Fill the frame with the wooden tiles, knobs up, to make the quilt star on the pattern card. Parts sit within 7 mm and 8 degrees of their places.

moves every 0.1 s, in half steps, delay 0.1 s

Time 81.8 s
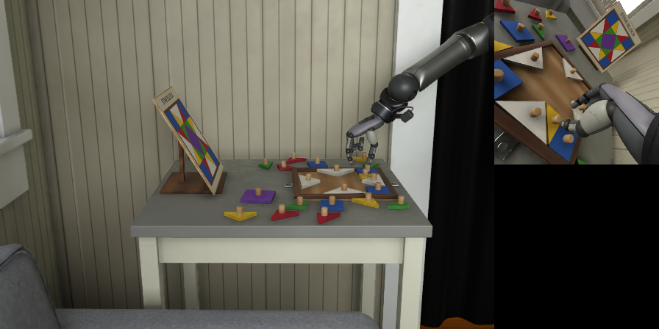C515 R567588580500600499401500514016t513519604i513559606m505536557r491535551e653511599

R393492558502548501500t500501500i500500499m500500502
R388496561502550501500m500500502
R387498563499550502500m500500502r500500501
R386498565499550502500
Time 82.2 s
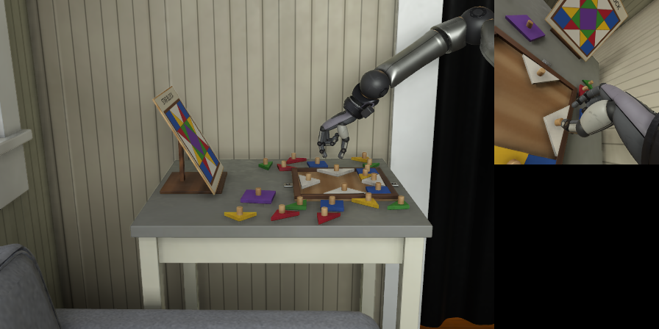C515 R552587589500600500407500538015t513520604i513559605m505536560r491534555e640510595

R389498563501548503500
R395500559502548501500
R408504551502548501500e405550456
R429512538502544501500
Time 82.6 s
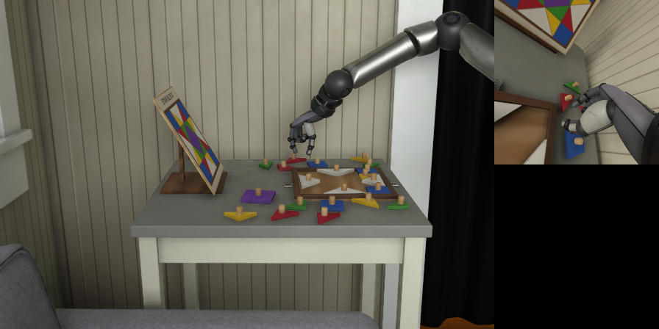C515 R534587600500600500422500562015t513520604i513559605m505536562r491534555e622513588

R452522525501538503500
R474522514501526503500
R489520507
hold
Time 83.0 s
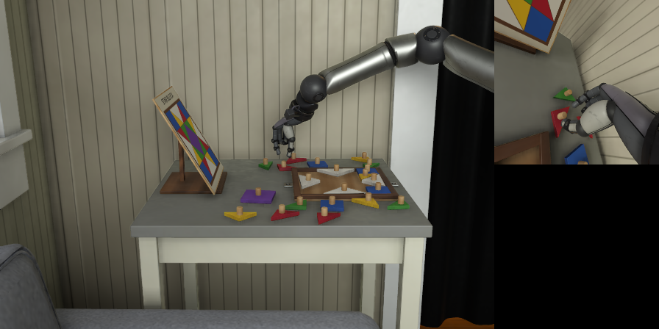C515 R524590605500600500437500578015t513520604i513559605m505536562r491534555e611520582

hold
hold
hold
hold
hold
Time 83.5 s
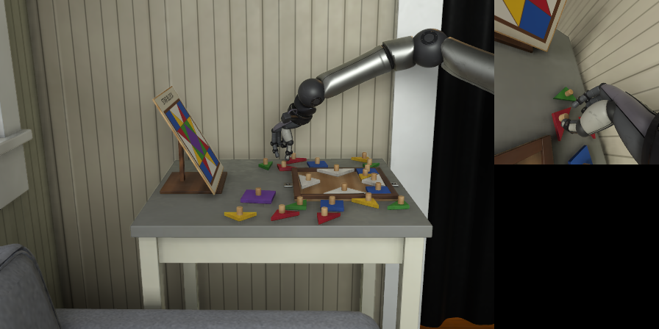C515 R524591606499600500439500579015t513520604i513559605m505536562r491534555e610522581

R503498497
R503496497
hold
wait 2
R503512497t500504500i500498500
